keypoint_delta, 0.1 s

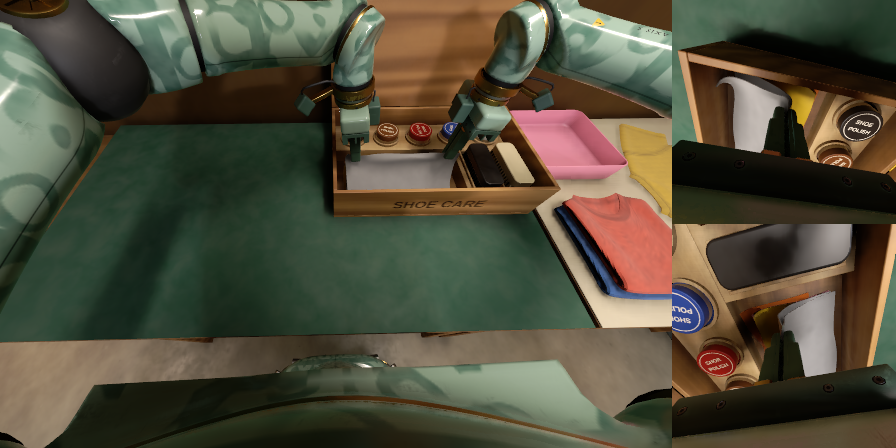R 247 343 377, -10 99 -1, 2 -1 -100, 2. L 42 344 371, 10 99 -1, -1 1 100, 2. Base. Head -3 60. Camera 1197, 0 87 50, 100 0 0

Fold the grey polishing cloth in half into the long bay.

R499513516500499496499499505 L500513516501499496501500505 B500500500 E500500
